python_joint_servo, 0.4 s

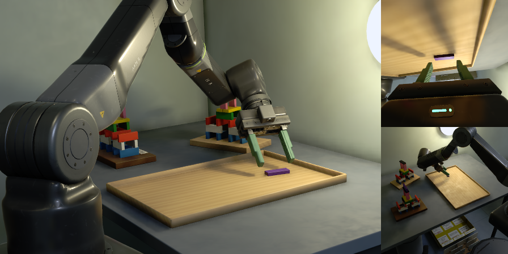R joints -25 67 56 -28 93 -34, 632 84 838, -28 -65 -71, 92 -40 0, 60. Torso joints 415. Camera -334 -836 1194, 61 76 -20, 77 -63 -5
arm.servo_j([-0.431, 1.172, 0.969, -0.493, 1.628, -0.594])
arm.gripper.move(0.060)
torso.move(0.415)

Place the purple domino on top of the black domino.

arm.servo_j([-0.433, 1.190, 0.976, -0.501, 1.600, -0.600])
